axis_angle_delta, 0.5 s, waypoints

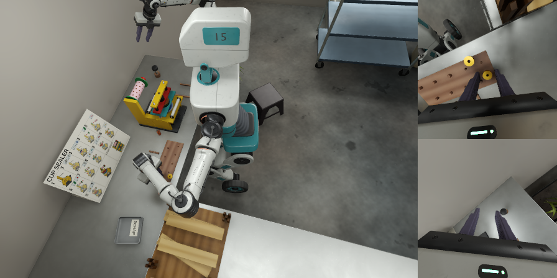R 484 -382 312, 50 -1 -86, -75 -49 -44, 46. L 356 352 21, 0 0 -100, 45 89 0, 44. Base. Camera -50 710 1209, 11 -45 -89, -99 -6 -9

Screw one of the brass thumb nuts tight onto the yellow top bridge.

left position: 0.0 0.0 0.0; gripper: 0.0
